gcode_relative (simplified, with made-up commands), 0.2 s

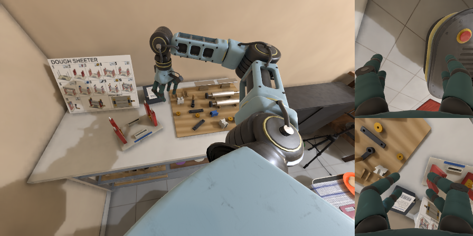R 454 -321 990, 1 0 -100, -9 100 0, 50, tips 19 -33 131, 19 33 131, -19 32 131, -19 -32 131. L 92 290 374, 0 0 -100, 0 -100 0, 112, tips 19 66 131, 19 -66 131, -19 -66 131, -19 66 131. Base. Head -44 52. Camera 106 -54 1356, 44 -43 -78, -70 -72 0

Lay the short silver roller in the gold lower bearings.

T1 G91 G1 X-22.8 Y-42.5 Z-6.9 A0.0 B0.0 C6.3 S52.3
